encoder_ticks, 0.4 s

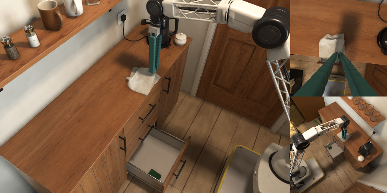R joints 1 33 70 0 78 -1, 992 -16 836, 0 0 -100, 0 -100 0, 1. Torso joints 225. Camera 513 942 1822, 31 -57 -76, -86 -51 3
2059,2421,2840,2049,2934,2035,1,225

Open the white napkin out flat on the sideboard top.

2023,2415,2807,2048,2971,2072,0,225
